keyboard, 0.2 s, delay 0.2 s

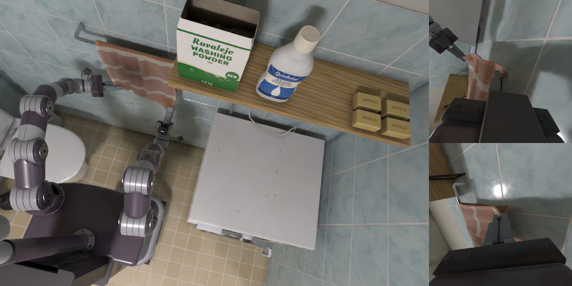R -81 1147 541, 25 -57 78, 17 82 55, 6. L -341 1164 656, 95 25 21, -23 8 97, 7. Camera 2062, 11 95 31, 99 -11 0

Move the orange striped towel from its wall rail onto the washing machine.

R> d4 r10 s6 e1 x1 L> d4 r12 s8 k3 q1 l1 x3
